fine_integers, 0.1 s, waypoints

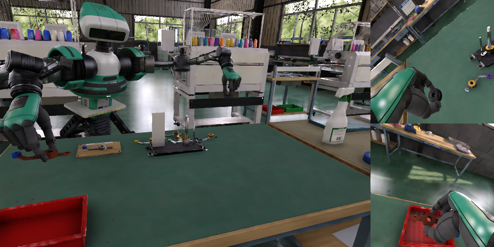R 612 -586 192, 24 19 -95, 61 -79 0, 15, tips 15 24 124, 15 64 125, 6 45 63, -10 42 56, -22 42 51. L 667 259 204, 0 0 -100, -81 59 0, 15, tips 15 -26 124, 16 -68 125, 7 -45 63, -10 -43 56, -22 -42 51. Base. Camera 1130 -818 428, -52 79 -31, 83 56 3
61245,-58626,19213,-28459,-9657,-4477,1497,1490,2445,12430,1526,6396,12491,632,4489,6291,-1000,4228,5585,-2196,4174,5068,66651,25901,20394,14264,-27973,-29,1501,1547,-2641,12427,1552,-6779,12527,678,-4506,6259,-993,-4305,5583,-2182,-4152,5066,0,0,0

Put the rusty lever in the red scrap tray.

61212,-62440,12219,-28255,-9581,-4957,40,1634,3849,12107,1765,4910,12094,629,4447,6295,-1012,4248,5572,-2160,4176,5056,66654,25978,20346,14366,-27963,-44,2,1614,-3995,12107,1766,-5338,12113,680,-4510,6253,-1005,-4330,5575,-2107,-4058,5124,-6,-19,-4
